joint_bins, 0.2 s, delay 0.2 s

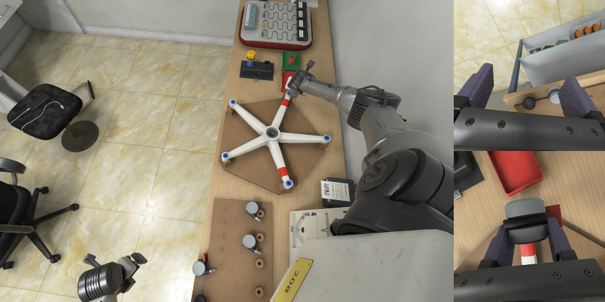R joints 6 58 -23 53 32 -43 76, 355 -780 165, 15 -55 -82, -96 -26 0, 49. L joints 7 26 -31 101 26 -94 33, 393 217 168, 0 0 -100, 0 -100 0, 94. Torso joints 626. Base. Head -52 66. Camera 197 -47 952, 25 -32 -91, -79 -62 0

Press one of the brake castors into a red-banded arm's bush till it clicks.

130 126 127 124 127 130 126 106 128 128 128 128 128 128 128 255 128 128 128 128 128 128
